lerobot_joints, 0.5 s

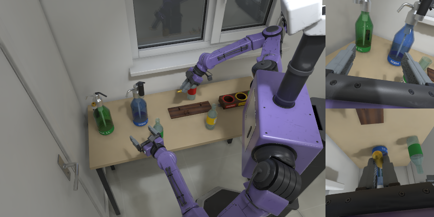R joints 64 105 97 131 -87 -43 5, 433 -361 217, 52 26 -81, -53 84 -8, 16. L joints 27 31 122 102 -27 20 57, 574 -16 197, 77 -62 -14, -63 -78 0, 94. Torso joints 834. Base. Camera 292 617 1075, 18 -67 -72, -97 -25 -2
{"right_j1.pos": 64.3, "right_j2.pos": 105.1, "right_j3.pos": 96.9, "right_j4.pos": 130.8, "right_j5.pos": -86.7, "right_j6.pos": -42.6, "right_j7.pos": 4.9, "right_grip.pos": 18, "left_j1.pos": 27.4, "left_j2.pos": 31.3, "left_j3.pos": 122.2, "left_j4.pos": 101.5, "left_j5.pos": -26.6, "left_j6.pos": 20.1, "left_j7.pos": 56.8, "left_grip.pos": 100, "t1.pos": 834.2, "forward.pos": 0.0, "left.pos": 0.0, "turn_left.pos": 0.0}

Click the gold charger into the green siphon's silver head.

{"right_j1.pos": 78.5, "right_j2.pos": 93.9, "right_j3.pos": 114.8, "right_j4.pos": 128.4, "right_j5.pos": -72.1, "right_j6.pos": -72.0, "right_j7.pos": -14.7, "right_grip.pos": 0, "left_j1.pos": 27.5, "left_j2.pos": 31.3, "left_j3.pos": 122.1, "left_j4.pos": 101.5, "left_j5.pos": -26.5, "left_j6.pos": 20.1, "left_j7.pos": 56.8, "left_grip.pos": 100, "t1.pos": 834.2, "forward.pos": -0.1, "left.pos": 0.0, "turn_left.pos": 0.0}
